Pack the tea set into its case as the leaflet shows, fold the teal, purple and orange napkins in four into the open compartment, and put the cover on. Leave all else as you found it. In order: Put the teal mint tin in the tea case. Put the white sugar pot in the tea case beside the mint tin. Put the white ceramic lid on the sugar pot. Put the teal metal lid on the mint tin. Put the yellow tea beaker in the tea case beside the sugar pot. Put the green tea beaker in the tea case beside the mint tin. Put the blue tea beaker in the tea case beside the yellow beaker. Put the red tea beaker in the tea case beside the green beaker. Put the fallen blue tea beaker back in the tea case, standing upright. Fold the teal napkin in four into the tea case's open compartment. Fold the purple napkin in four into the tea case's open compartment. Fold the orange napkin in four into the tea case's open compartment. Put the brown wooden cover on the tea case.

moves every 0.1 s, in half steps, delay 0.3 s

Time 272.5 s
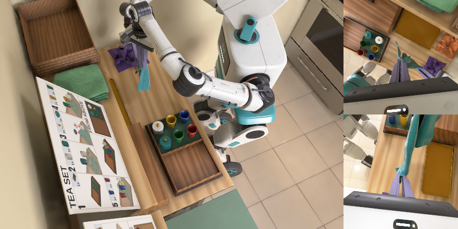C560 R468769480515593466409499458009e514698552 L476730444496600494414500550002e518678387

R520488520517500506500 L537524495504470499500
R520490520516502504500 L537526495504470499500
R520492517514502506500 L535528496503472497500
R521494516515500507500 L535530499501472499500
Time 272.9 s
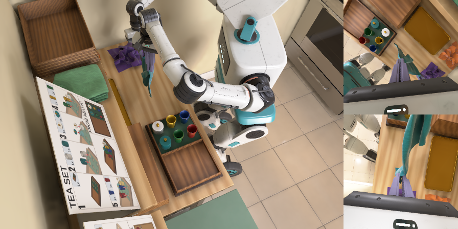C560 R472766484509597477409499459009e517693554 L484735442499600495404500528002e519679380

R520496514517500506500 L534534500501474499500
R520496512517500506500 L534534500501474499500
R521496510515500507500 L533536502501476499500
R520496512514500506500 L534536503501476501500
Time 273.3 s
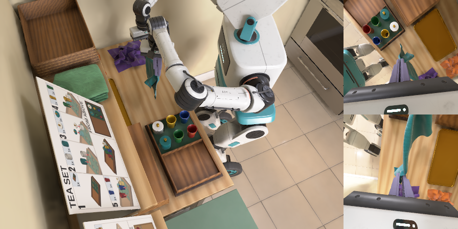C560 R477765488504599489409499460009e519689555 L492742442500600497400500507002e519680374

R520496512514500506500 L534536503501476501500
R520496512517500506500 L534536503503476500500
R520496512517500506500 L534536503501474499500
R520496512514500506500 L534534503501476499500
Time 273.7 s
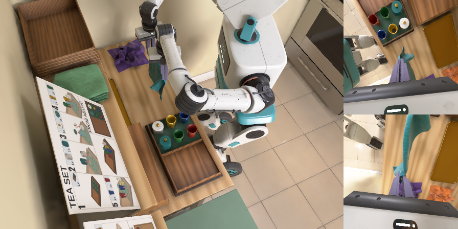C560 R481764491499600500408499460009e520685554 L499750442500600498401499489002e520681371

R518496510514500506500 L533532502503478500500
R517496509513500504500e502478484 L527528502503480500500
R514496506510500504500 L521524502500484500500
R508498506507500504500 L516516502500488500500
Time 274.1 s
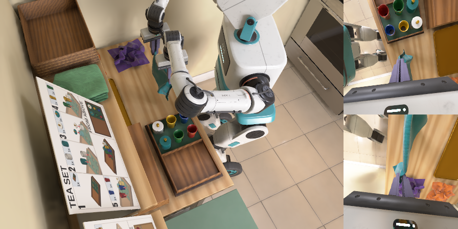C560 R485763493495599510409500460009e520682552 L505757443500600499404500473002e520683370

R504500504 L510510502
L503504500500498500500
hold
R500500500 L500500500
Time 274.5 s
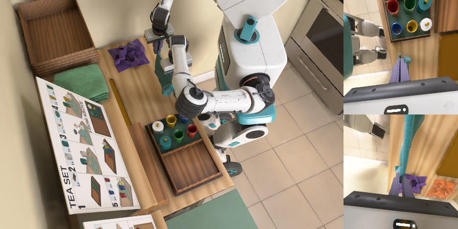C560 R488762494491598519409499460009e521678550 L511762443500600500408500460002e520683369

hold
hold
hold
hold
